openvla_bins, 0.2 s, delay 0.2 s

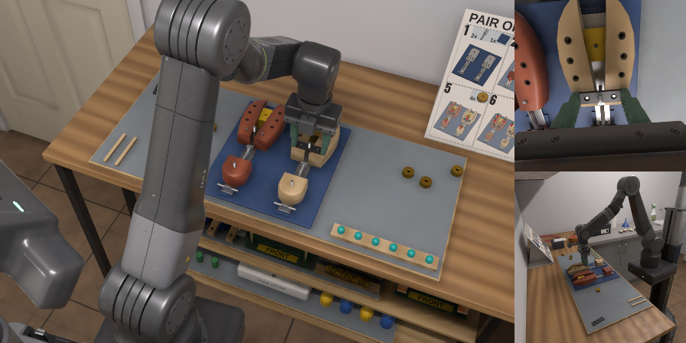R 114 -59 1230, 0 63 78, 93 29 -23, 57. Base. Camera 993, 0 -63 -78

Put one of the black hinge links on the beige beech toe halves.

128 128 128 128 128 128 155 128 128 128
